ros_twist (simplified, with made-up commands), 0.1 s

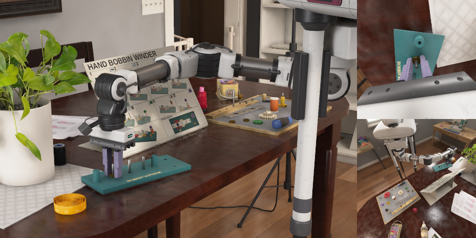R 267 635 34, 1 1 -100, 80 60 2, 21. Base. Camera -1139 999 583, 90 -35 -27, -37 -93 -1

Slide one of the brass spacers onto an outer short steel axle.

twist: {linear: {x: 0.001, y: 0.000, z: -0.022}, angular: {x: 0.00, y: 0.00, z: 0.00}}
gripper: {position: 0.000}
cmd_vel: {linear: {x: 0.000, y: 0.000}, angular: {z: 0.00}}
